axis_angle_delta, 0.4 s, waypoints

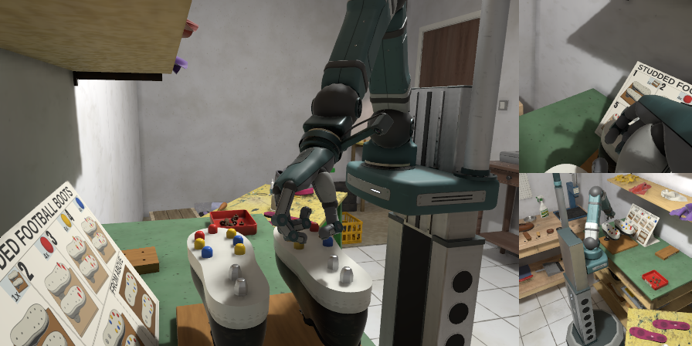R 457 455 227, -8 42 -90, 95 31 6, 12, tips 17 28 106, 18 67 108, 6 43 74. Base. Camera 637 882 409, -24 -95 -19, -97 24 1

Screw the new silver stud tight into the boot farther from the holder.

position: 8.9 -2.2 -0.3; rotation: -0.74 -0.28 0.62 29.3; gripper: 1.2; thumb: 0.0 0.0 0.0; index: 0.0 0.0 0.0; middle: 0.0 0.0 -0.1
